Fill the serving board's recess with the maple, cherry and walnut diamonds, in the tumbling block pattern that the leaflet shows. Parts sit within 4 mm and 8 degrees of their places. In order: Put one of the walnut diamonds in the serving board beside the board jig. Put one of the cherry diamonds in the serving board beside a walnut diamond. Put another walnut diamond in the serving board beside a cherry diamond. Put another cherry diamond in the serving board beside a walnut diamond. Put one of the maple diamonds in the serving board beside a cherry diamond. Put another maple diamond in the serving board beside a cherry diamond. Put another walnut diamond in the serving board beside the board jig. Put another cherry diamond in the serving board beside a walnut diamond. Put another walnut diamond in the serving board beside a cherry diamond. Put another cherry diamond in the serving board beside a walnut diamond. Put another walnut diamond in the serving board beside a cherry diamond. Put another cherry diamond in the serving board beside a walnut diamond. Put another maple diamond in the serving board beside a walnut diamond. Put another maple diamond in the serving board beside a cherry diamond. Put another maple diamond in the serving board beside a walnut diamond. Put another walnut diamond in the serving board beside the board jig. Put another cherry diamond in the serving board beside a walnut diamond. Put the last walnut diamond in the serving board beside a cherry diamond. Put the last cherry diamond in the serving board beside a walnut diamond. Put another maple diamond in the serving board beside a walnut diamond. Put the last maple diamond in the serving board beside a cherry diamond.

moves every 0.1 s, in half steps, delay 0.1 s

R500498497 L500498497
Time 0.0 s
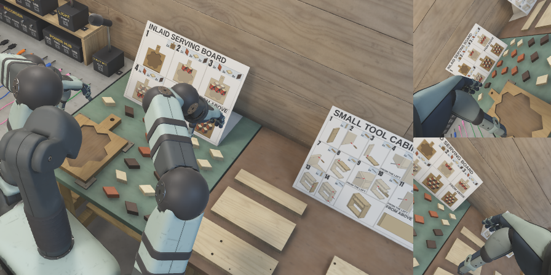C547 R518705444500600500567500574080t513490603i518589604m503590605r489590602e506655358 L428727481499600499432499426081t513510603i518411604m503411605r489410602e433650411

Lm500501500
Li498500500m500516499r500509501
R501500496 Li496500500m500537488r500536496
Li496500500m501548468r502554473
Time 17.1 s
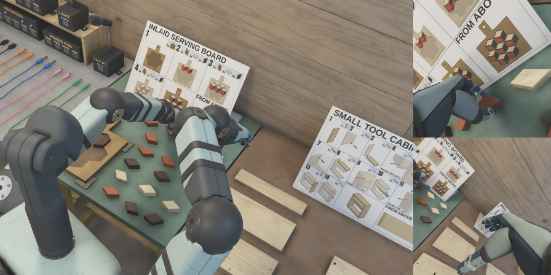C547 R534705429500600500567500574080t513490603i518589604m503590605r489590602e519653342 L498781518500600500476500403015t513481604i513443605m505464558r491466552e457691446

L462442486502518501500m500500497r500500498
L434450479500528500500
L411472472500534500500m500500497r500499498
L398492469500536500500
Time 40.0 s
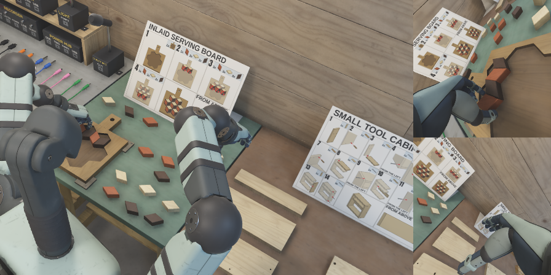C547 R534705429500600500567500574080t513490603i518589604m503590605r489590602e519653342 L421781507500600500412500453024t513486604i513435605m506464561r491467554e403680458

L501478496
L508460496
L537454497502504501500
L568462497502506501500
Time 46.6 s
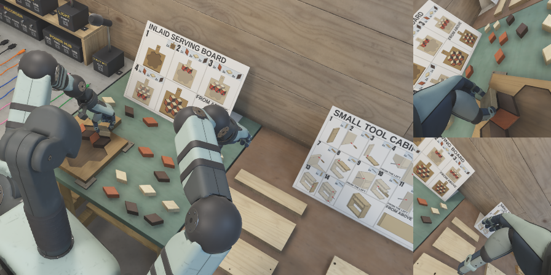C547 R534705429500600500567500574080t513490603i518589604m503590605r489590602e519653342 L441774503490598485412484454016t513481604i513443605m506462553r491465547e419673453

hold
hold
hold
L501500498
L503502500502500501500
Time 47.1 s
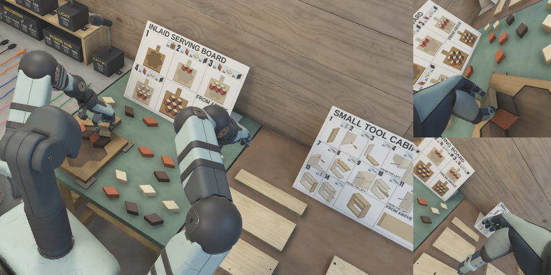C547 R534705429500600500567500574080t513490603i518589604m503590605r489590602e519653342 L441774503490598485412484454016t513481604i513443605m506462553r491465547e419673453

L502504501
L502504501
L501504498
L500504497
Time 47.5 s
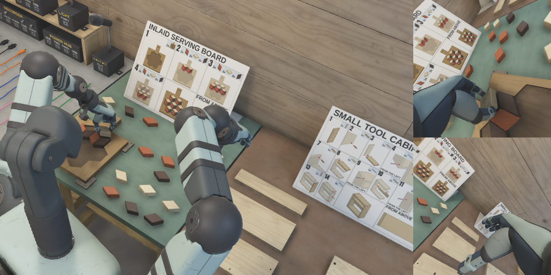C547 R534705429500600500567500574080t513490603i518589604m503590605r489590602e519653342 L442775504490598485413484454016t513481604i513443605m506462553r491465547e419674454

L498506496
L500508494
L500510494
L500510497
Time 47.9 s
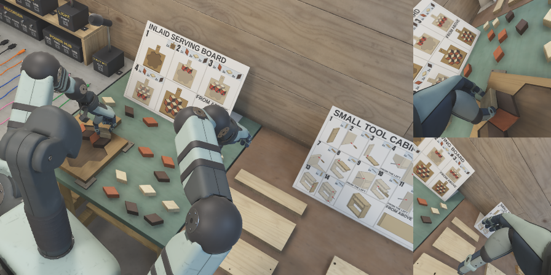C547 R534705429500600500567500574080t513490603i518589604m503590605r489590602e519653342 L442777503490598485413484454016t513481604i513443605m506462553r491465547e419675455

L500506497
L500502497
hold
hold
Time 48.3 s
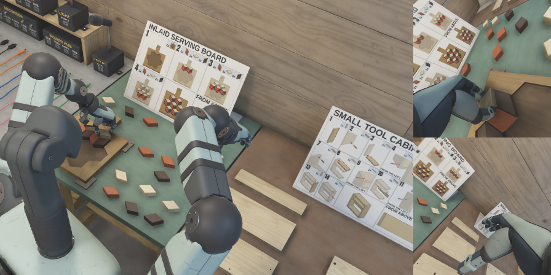C547 R534705429500600500567500574080t513490603i518589604m503590605r489590602e519653342 L442779503490598485413484454016t513481604i513443605m506462553r491465547e420676455

Lt500488497i501511497m500500499r500499500
Lt500496499i500504499m500500499
Lt500501500i500499500m500500501r500501500
Lm500500501r500501500
Lt500501500
Li500499500
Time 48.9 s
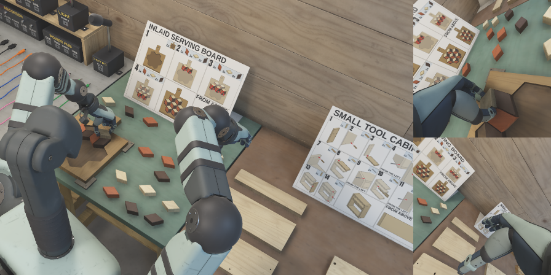C547 R534705429500600500567500574080t513490603i518589604m503590605r489590602e519653342 L442779503490598485413484454018t513482604i513441605m506462554r491465547e420676455

Lt500502500i500498500
Lt500504500i500496500
hold
Lt500502500i500497500m500501504r500501504
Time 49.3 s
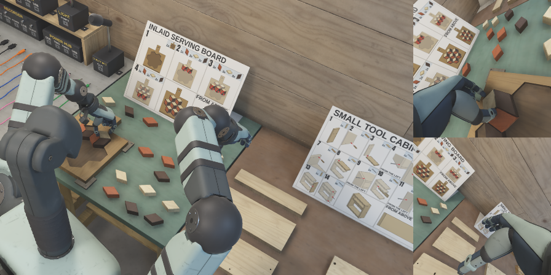C547 R534705429500600500567500574080t513490603i518589604m503590605r489590602e519653342 L442779503490598485413484454022t513485604i513438605m506462554r491465547e420676455

Lm500500505
Lm500500505r500501506
Li500499500m500500505r500500505
hold
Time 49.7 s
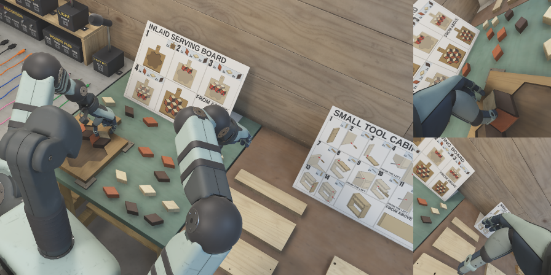C547 R534705429500600500567500574080t513490603i518589604m503590605r489590602e519653342 L442779503490598485413484454024t513486604i513436605m506463559r491466552e420676455

hold
L500482500500498500500m499500501r500500501
L500468503502494501500
L497464516504482501500m500500501
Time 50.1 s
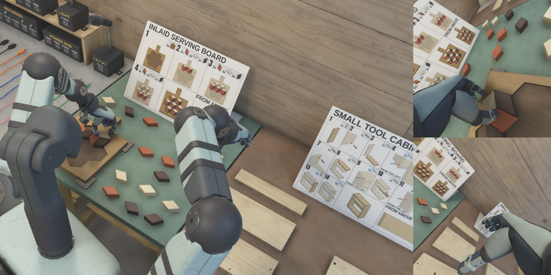C547 R534705429500600500567500574080t513490603i518589604m503590605r489590602e519653342 L442776504490598485413484453024t513486604i513436605m505463562r491466555e419674454

L497472529506472500500m500500501
L497484541506466500500
L496494549506464500500
L493500552506462500500
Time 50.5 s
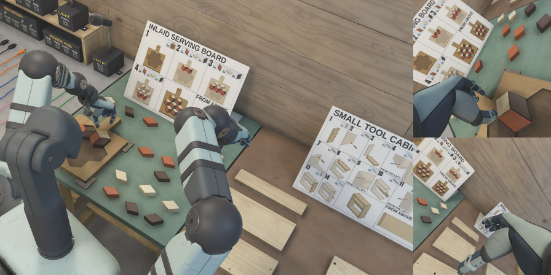C547 R534705429500600500567500574080t513490603i518589604m503590605r489590602e519653342 L441772511492599487424486436024t513486604i513435605m505463562r491466555e420673453

L494500550507462498500
L496500549508462499500
L496500549507464501500
L494498550507464501500
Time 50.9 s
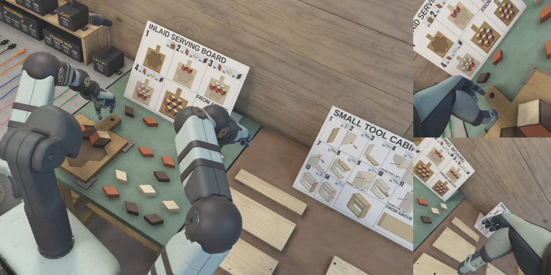C547 R534705429500600500567500574080t513490603i518589604m503590605r489590602e519653342 L440773523496599490445489417024t513486604i513435605m505463562r491466555e421676455

L494498550507464501500
L494498550507462501500
L496500549506462500500
L496500549507462498500
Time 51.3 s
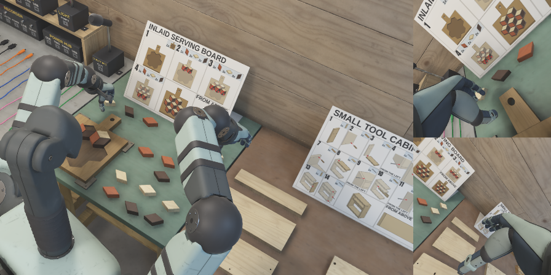C547 R534705429500600500567500574080t513490603i518589604m503590605r489590602e519653342 L439773534498600493470493405024t513486604i513435605m505463562r491466555e425681457

L496500549508464499500
L496500549507466501500
L497498544507466501500
L497498534506472500500
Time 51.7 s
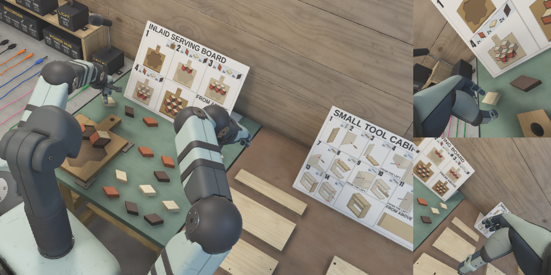C547 R534705429500600500567500574080t513490603i518589604m503590605r489590602e519653342 L438773545500600498496498400024t513486604i513435605m505463562r491466555e429687460

L498498522503482500500
L498498509502492501500
L499498502
hold
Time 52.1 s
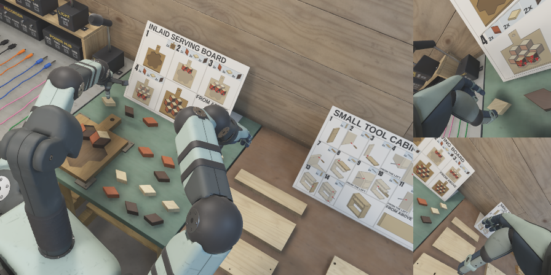C547 R534705429500600500567500574080t513490603i518589604m503590605r489590602e519653342 L438773550500600500507500400024t513486604i513435605m505463562r491466555e430691461

hold
L500508497501498498500
L500520497
L500534497500498500500
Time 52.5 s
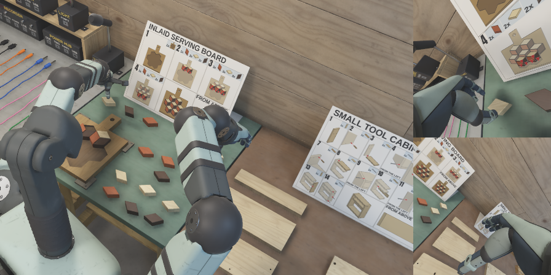C547 R534705429500600500567500574080t513490603i518589604m503590605r489590602e519653342 L438775550500600500508500400024t513486604i513435605m505463562r491466555e430692462

L498540499500498500500
L497536497
L498526496
L501512496
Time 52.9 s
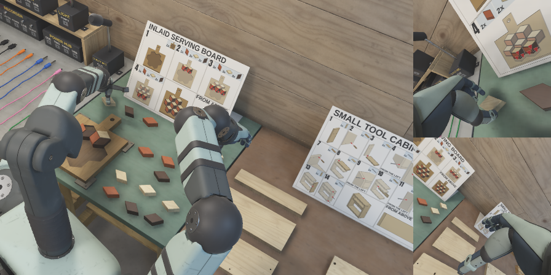C547 R534705429500600500567500574080t513490603i518589604m503590605r489590602e519653342 L437783550500600500509500400024t513486604i513435605m505463562r491466555e431697464

hold
hold
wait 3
L501496496
hold
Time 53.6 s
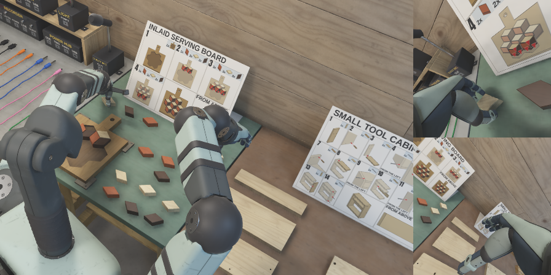C547 R534705429500600500567500574080t513490603i518589604m503590605r489590602e519653342 L438784550500600500509500400024t513486604i513435605m505463562r491466555e431697464

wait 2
Lt500497500i500503500
Lt500495500i500505500
hold
Lt500496500i500505500
